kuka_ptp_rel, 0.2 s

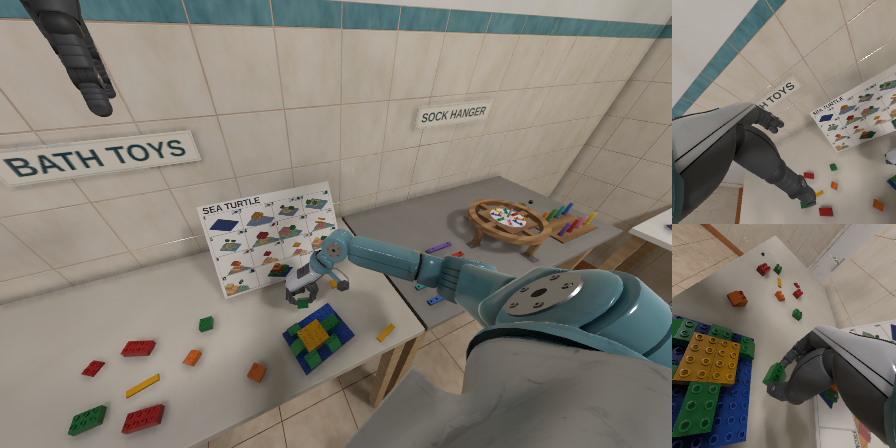R joints 30 43 -37 96 68 -59 -33, 462 -217 61, 1 0 -100, 53 85 0, 15, tips 15 26 124, 16 68 125, 7 45 63. L joints 122 -5 -57 62 64 -114 59, 472 -32 598, 0 0 -100, -100 0 0, 96, tips 15 12 123, 21 -106 124, 4 -106 125. Torso joints 386. Base. Camera 110 -55 635, 61 -50 -62, -63 -77 0

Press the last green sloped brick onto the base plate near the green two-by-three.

R: PTP_REL {A1 1.94, A2 1.06, A3 -1.12, A4 -2.10, A5 9.45, A6 -5.23, A7 -15.53}
R: GRIP(0.2)
